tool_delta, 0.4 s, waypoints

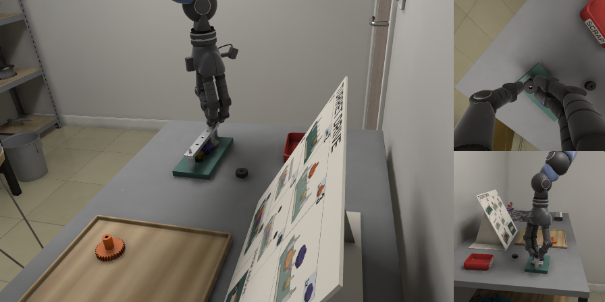R -68 377 889, 0 100 0, 44 0 -90, 18, tips 0 -21 177, 15 18 178, -15 20 179. Base. Camera 1282, -4 48 88, 100 8 0

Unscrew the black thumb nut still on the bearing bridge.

R499502500500500600510t500496500i500506500m500503499 B499500500
